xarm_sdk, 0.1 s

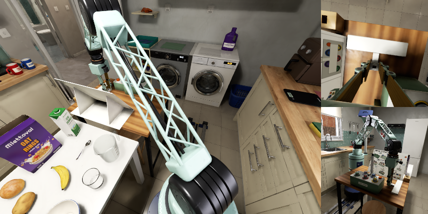R 992 -143 30, 0 0 -100, 42 -91 0, 33. Base. Camera 40 152 659, 52 -51 -69, -70 -71 0
arm.set_servo_cartesian([992.3, -143.0, 30.3, -179.8, 0.1, 25.1])
arm.set_gripper_position(159)
base.move(0.0, 0.0, 0.0)

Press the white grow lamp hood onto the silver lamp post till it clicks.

arm.set_servo_cartesian([992.3, -143.0, 65.3, -179.8, -0.1, 25.1])
arm.set_gripper_position(111)
base.move(0.1, 0.0, 0.0)
